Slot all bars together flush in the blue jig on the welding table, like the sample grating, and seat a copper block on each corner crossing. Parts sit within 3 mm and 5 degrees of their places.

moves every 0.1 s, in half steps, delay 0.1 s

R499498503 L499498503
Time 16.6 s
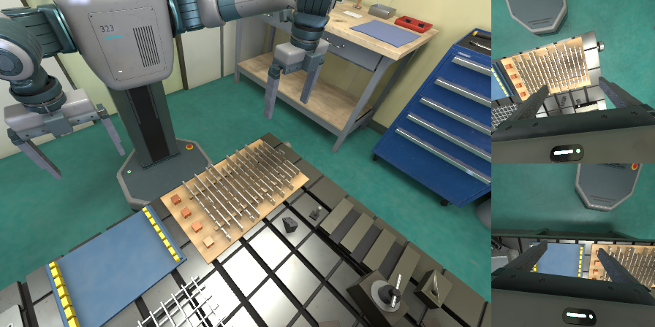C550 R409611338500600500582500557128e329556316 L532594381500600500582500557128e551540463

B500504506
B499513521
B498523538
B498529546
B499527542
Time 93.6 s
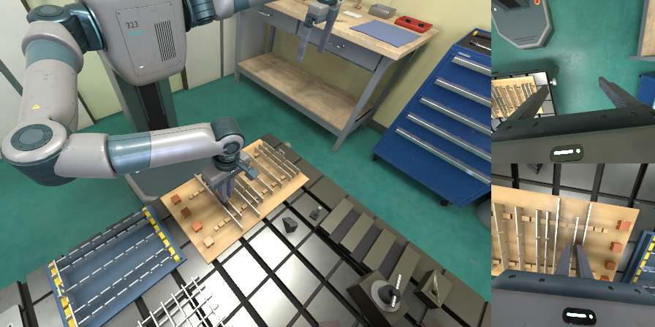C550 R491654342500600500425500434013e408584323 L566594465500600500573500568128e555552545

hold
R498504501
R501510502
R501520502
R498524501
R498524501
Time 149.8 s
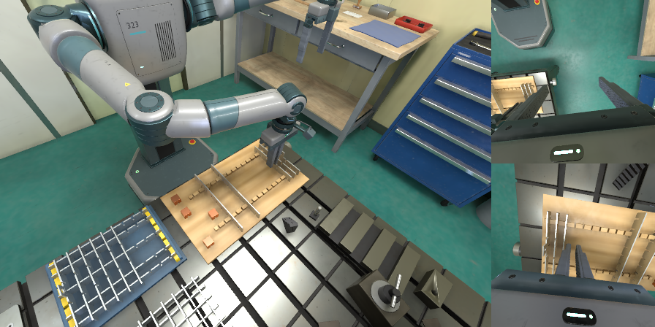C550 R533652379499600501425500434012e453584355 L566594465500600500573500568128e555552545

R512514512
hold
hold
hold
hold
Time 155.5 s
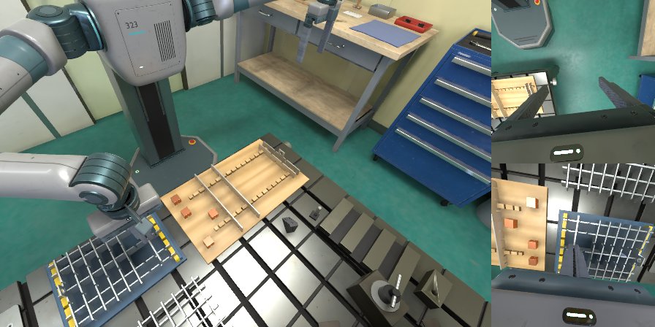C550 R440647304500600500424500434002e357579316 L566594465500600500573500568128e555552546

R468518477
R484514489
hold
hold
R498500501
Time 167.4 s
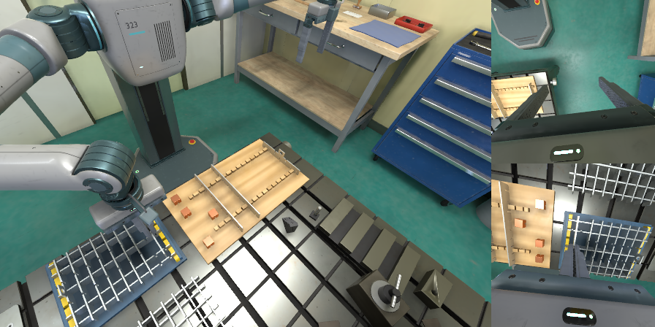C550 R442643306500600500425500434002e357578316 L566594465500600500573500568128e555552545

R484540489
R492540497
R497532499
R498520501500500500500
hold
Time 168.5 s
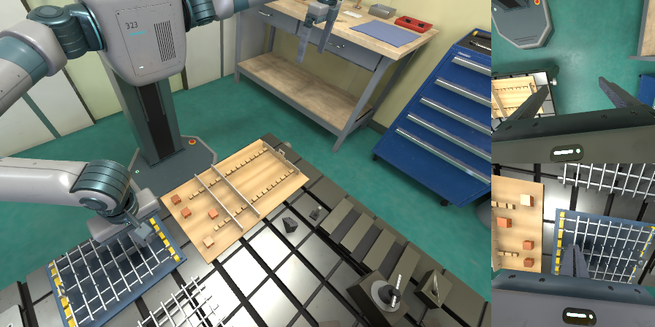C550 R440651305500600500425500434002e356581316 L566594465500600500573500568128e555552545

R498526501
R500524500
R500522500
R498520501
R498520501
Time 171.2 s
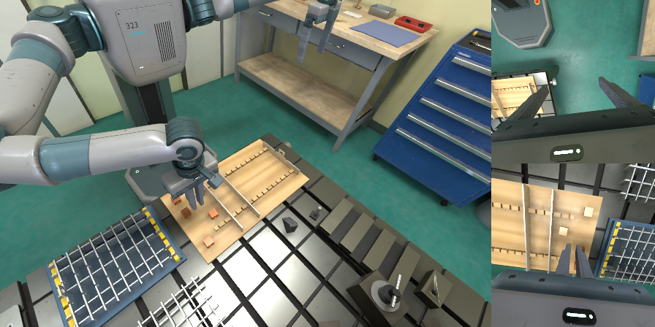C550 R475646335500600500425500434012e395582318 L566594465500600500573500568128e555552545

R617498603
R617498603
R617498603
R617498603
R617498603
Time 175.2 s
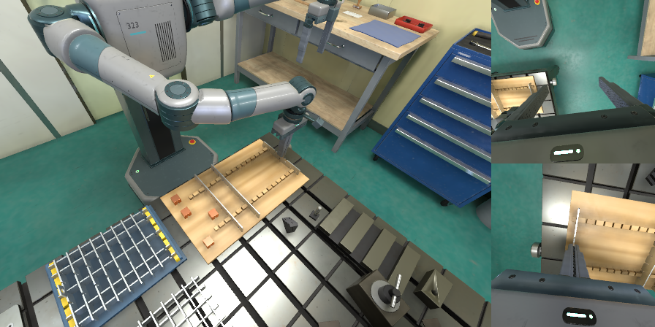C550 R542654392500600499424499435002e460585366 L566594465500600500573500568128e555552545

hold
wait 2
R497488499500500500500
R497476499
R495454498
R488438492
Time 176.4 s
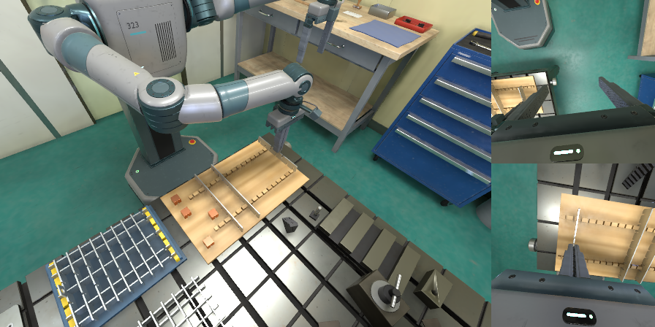C550 R532642384501600499424500435003e452579353 L566594465500600500573500568128e555552545

R379494407
R379496405
R377498406
R377498406
R377498406
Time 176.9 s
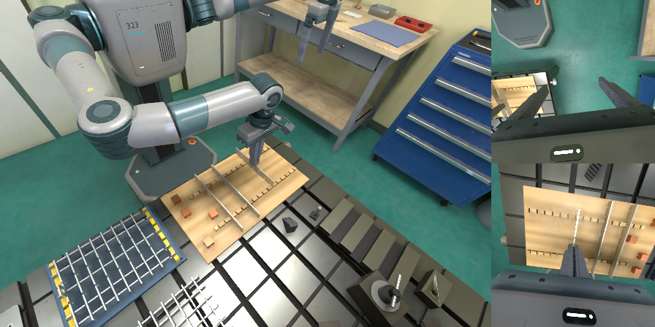C550 R509642366501600499424500435003e430579333 L566594465500600500573500568128e555552545

R377498406
R377498406
R379498407
R379498407
R379498407
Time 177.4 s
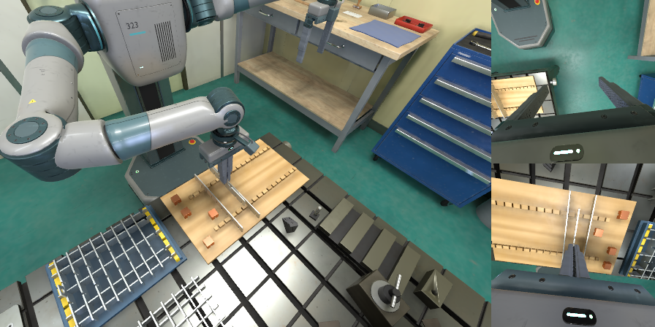C550 R486642347501600499424500435003e405580321 L566594465500600500573500568128e555552545

R377498406
R377498406
R379498405e370492479
R379498405e371488486
R379498407
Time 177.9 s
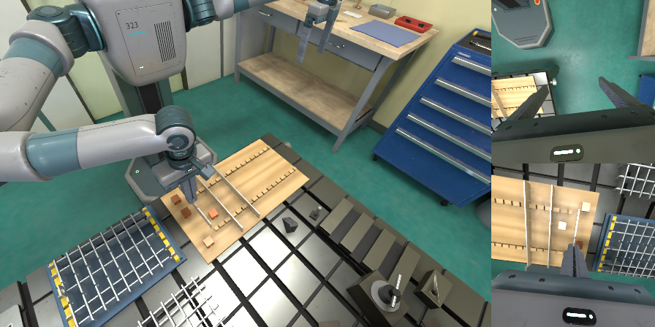C550 R463642329500600499424500435003e378579315 L566594465500600500573500568128e555552545

R386500411
R394502420
R415510437
R438516455500498500500
R464518474
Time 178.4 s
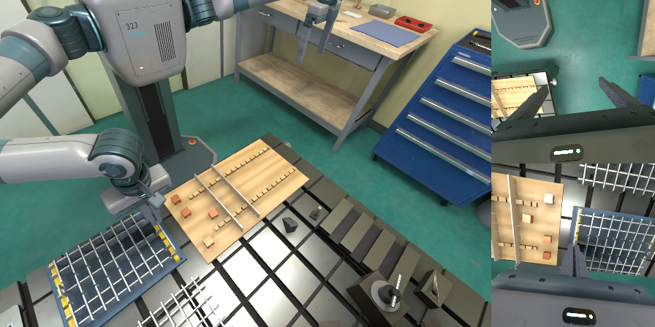C550 R445643315500600500424500434003e361579315 L566594465500600500573500568128e555552545

R483514486
R493508494500500500500
hold
hold
hold
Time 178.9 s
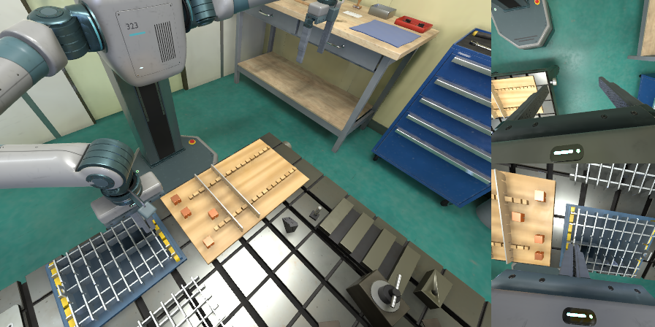C550 R442645312500600500425500434003e356580316 L566594465500600500573500568128e555552545

hold
hold
R499498503
hold
R501498502
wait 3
R501504502
R503510503
R503520503
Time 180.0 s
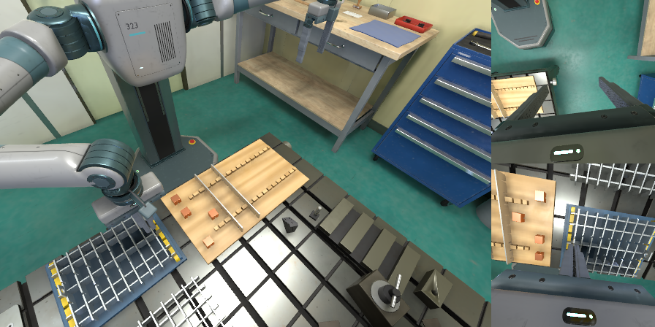C550 R442646313500600500425500434003e357580316 L566594465500600500573500568128e555552545

R502524504
R499526503
R499524503
R498522501
R498520501
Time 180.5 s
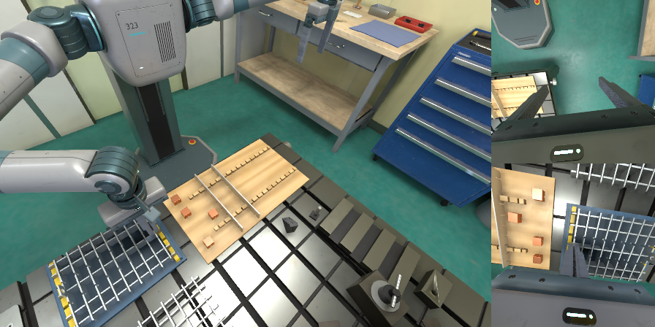C550 R443651313500600500425500434003e357582316 L566594465500600500573500568128e555552545

R498518501
R498518501500500500510
hold
R498508501
hold
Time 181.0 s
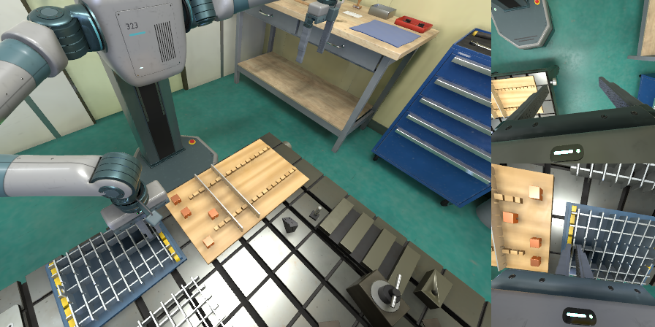C550 R443654313500600500425500434013e357584316 L566594465500600500573500568128e555552545

hold
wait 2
R498488501
R498478501
R500460500
R502450504
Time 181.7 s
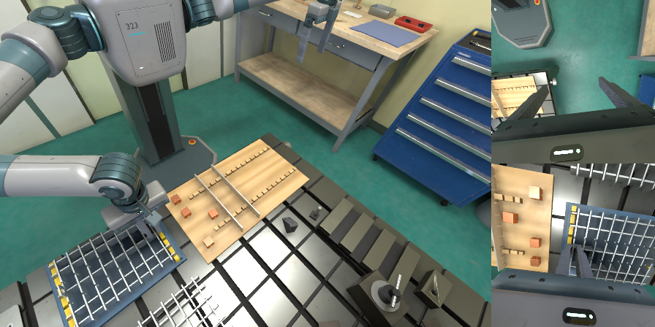C550 R443653313500600500425500434013e357583316 L566594465500600500573500568128e555552545

R513448509497500497500
R531456519493500494500
R557470534489500490500e540486495
R578482546485500485500
R598490557479500483500
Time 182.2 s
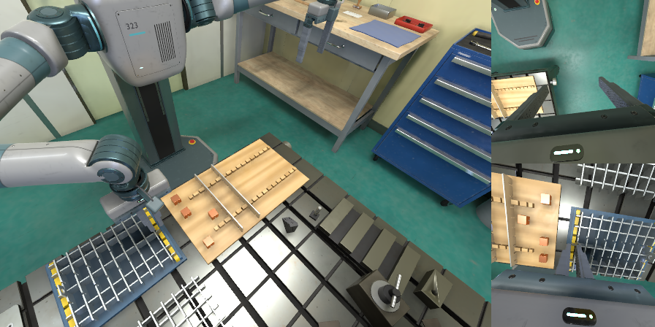C550 R448645316504600496425500434013e362580315 L566594465500600500573500568128e555552545

R613494566476500480500
R620494571474500477500
R622496572473500475500
R620496571476500476500
R611496566477500478500
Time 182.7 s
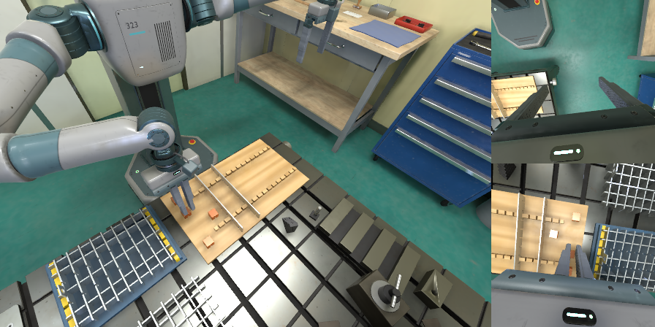C550 R470644328517596480425499434013e380583316 L566594465500600500573500568128e555552545

R595502556480500480500e592514516
R575510545484500483500
R547522532489500490500
R525532517
R508538507
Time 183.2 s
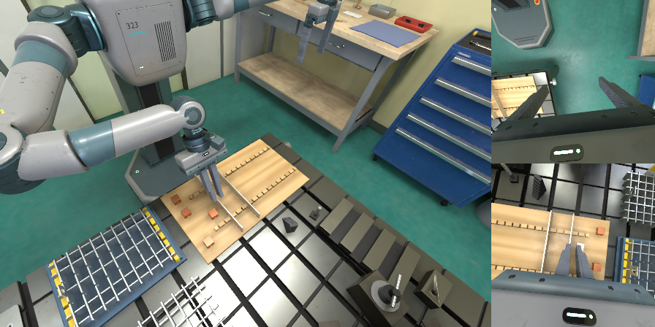C550 R487646338527591469424500434013e394586319 L566594465500600500573500568128e555552545

R501538502
R498530501
R498520501
R498510501
hold
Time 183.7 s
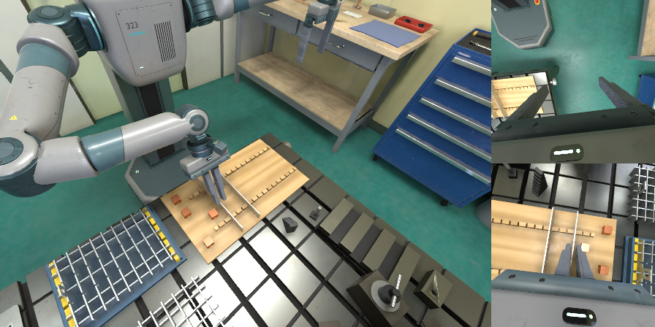C550 R487652338527591468425500434013e394589319 L566594465500600500573500568128e555552545

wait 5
R497498499
hold
hold
R497504499499500498500
R497512499
R497518499
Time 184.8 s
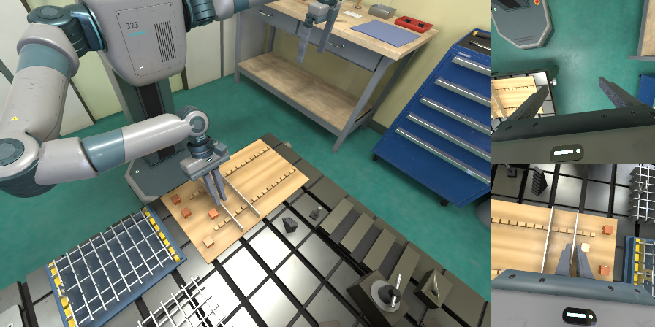C550 R487653338527591468425500434013e394590319 L566594465500600500573500568128e555552545

R498518501
R498512501
hold
hold
R496500500502500499487
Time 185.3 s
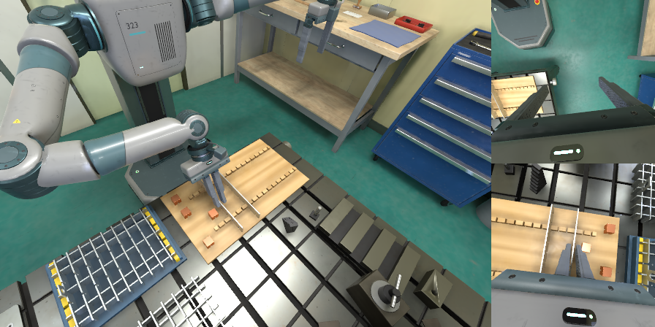C550 R487656338528591468425500434013e394592319 L566594465500600500573500568128e555552545

hold
hold
R498500501500500500500
hold
hold
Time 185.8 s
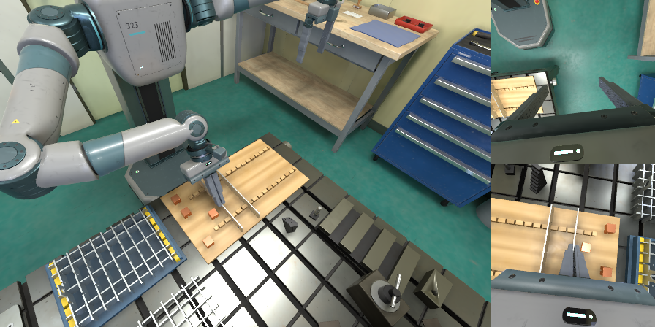C550 R487656338528591468425501434003e393592319 L566594465500600500573500568128e555552545

hold
R498488501
R498474501
R497450499
R497426499
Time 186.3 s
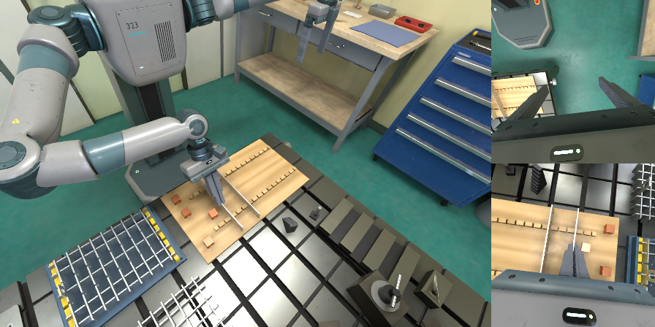C550 R487654338528591468425500434003e393591319 L566594465500600500573500568128e555552545

R492402497500496500500e496442491
R485388491501490502500e486432489
R475404483502482504500e467434486
R464432474503476507500e450454485
R453462464504466509500e433468486
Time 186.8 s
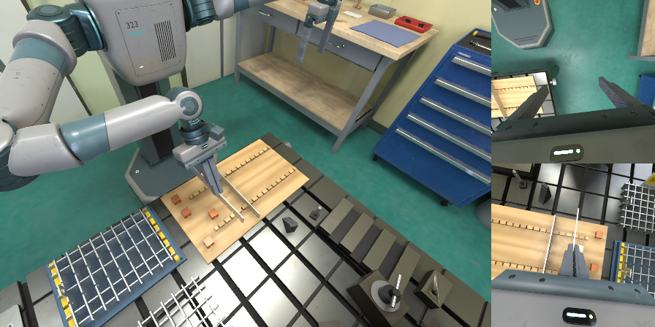C550 R485637336529591470429500430003e391581317 L566594465500600500573500568128e555552545

R445480457504460509500
R439492453504454509500
R436496450504452509500
R434498451503452507500
R433498449505452506500
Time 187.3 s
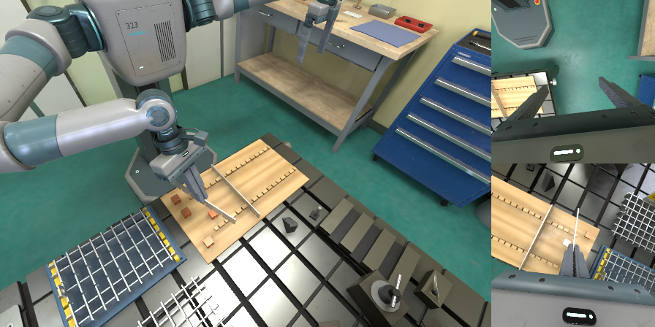C550 R475634328529594481451498413003e376577315 L566594465500600500573500568128e555552545

R434498451504450505500
R434498451504450505500
R434498451503450503500
R433498449503450501500
R433498449504450500500
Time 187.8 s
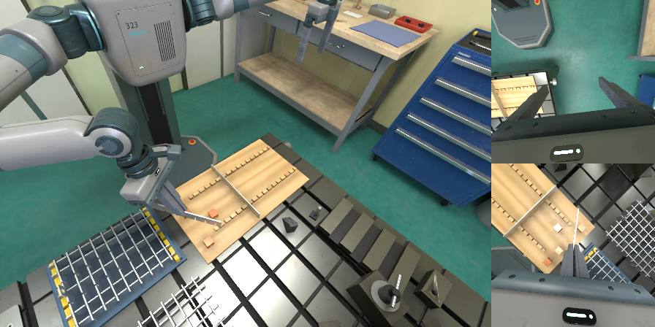C550 R461634317531595495486500401003e356577316 L566594465500600500573500568128e555552545

R433498449504450498500
R434496451504450498500
R436496450503450497500
R436496450502450495500e458500510
R434498451502450495500e463498510
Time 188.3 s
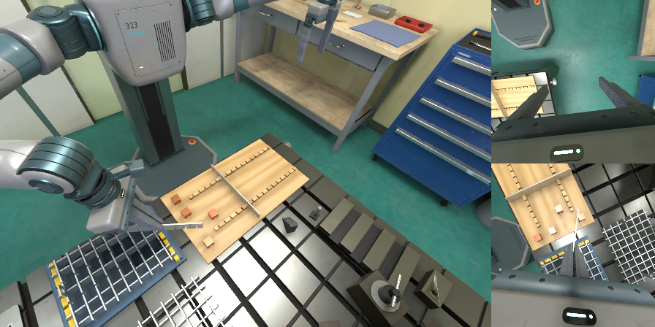C550 R449634307532595509520502402003e344577318 L566594465500600500573500568128e555552545

R434496451503450492500e465496509
R434496451502450490500
R436496450502452490500
R437496452501452488500
R443500456501458488500
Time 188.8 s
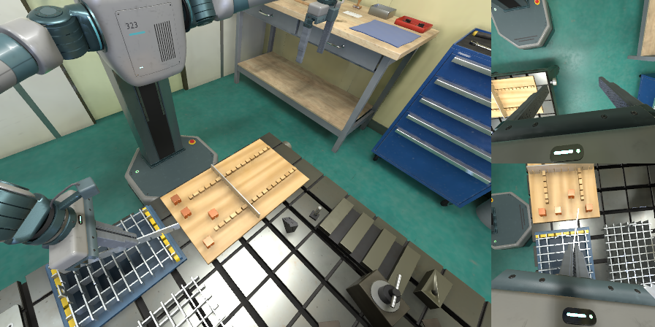C550 R438634298532593520548502412003e339577320 L566594465500600500573500568128e555552545

R451508463502464490500
R465520476501474493500
R478534486
R489542494499492498500
R495546498
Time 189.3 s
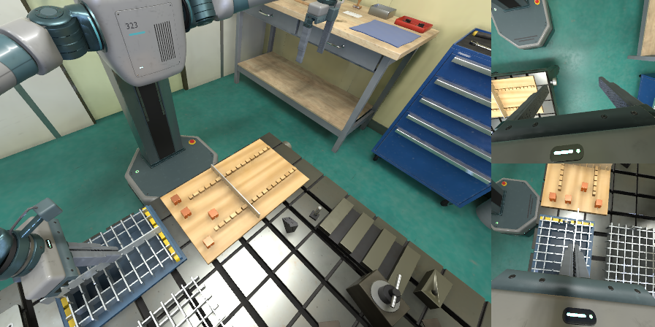C550 R430639292533590528565500424003e337580320 L566594465500600500573500568128e555552545

R498546501
R498542501
R498532501
R498522501
hold
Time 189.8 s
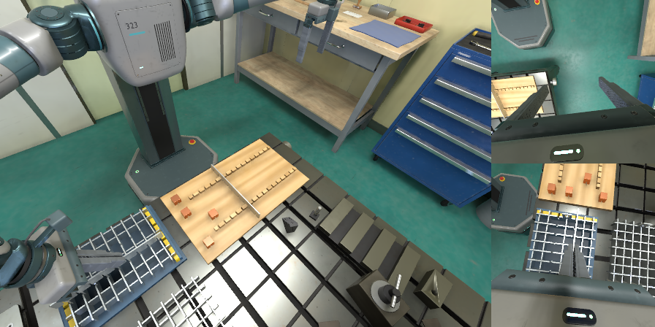C550 R430646292532590528566500424003e337582321 L566594465500600500573500568128e555552545

hold
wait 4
R501496502
R502496504
hold
hold
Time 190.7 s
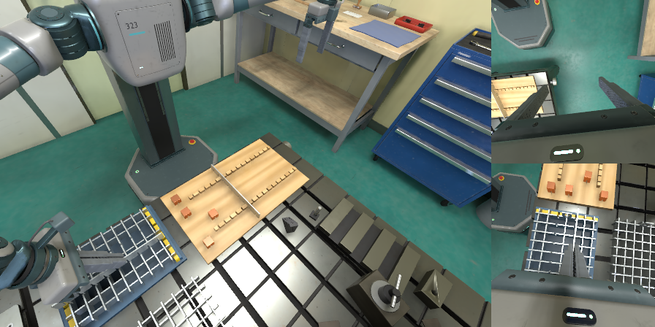C550 R430648292532590528565500424003e337583321 L566594465500600500573500568128e555552545

hold
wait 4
R499502503500498500500
R500508504
R500516504501498497500
R499520503503500497500
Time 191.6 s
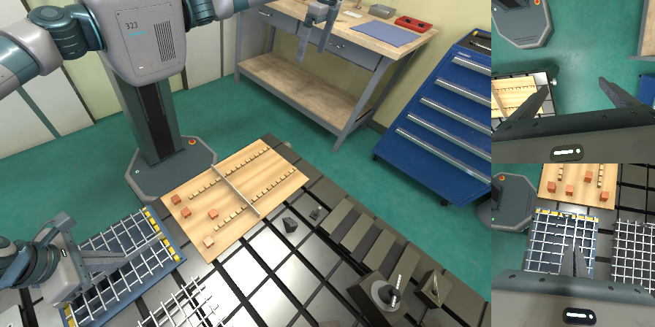C550 R430649292532590528566500425003e337583321 L566594465500600500573500568128e555552545

R496518502
R496516500
R496514500
R497514499
R498514501498500501500
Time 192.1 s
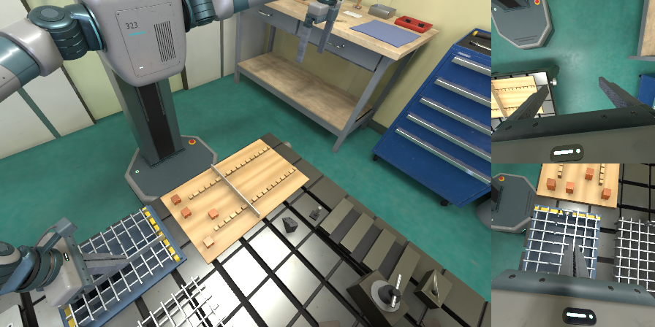C550 R430652292534589530566500425003e337585321 L566594465500600500573500568128e555552545

R499516503497500503500
R499518503
R501518502497500503510
hold
hold
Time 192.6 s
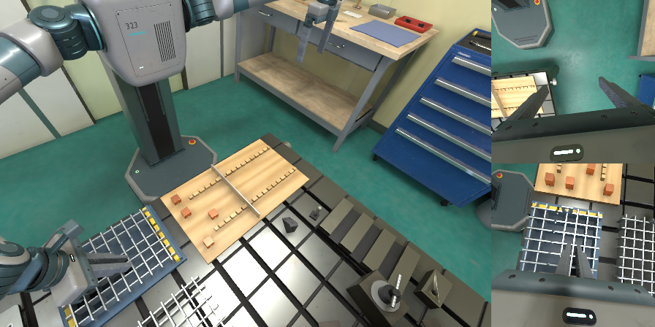C550 R430656292532590528566500425013e338586321 L566594465500600500573500568128e555552545

R499502503
hold
hold
hold
R498490501
R499476503
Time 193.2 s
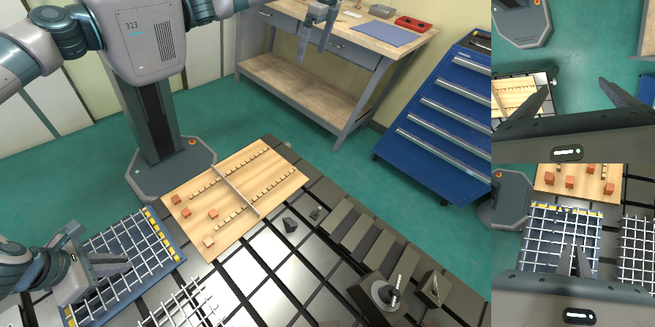C550 R430656292532590528566500425013e338586321 L566594465500600500573500568128e555552545

R502454504
R506436508498504501500
R519438518497512503500
R534448531499522507500e508474494
R553468544498532510500
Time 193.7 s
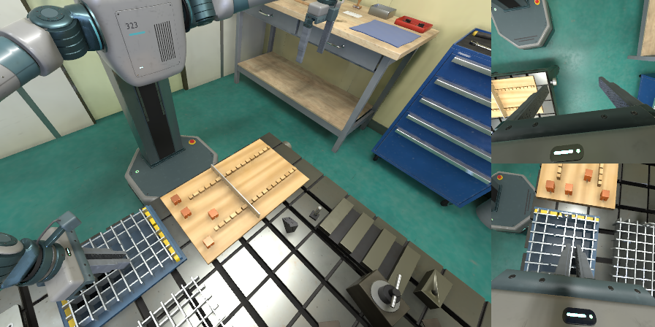C550 R431649293532591527564500423013e337583321 L566594465500600500573500568128e555552545

R564482555498540510500
R573492559498544510500
R574496563498548510500
R575498565497548508500
R577500564496550506500
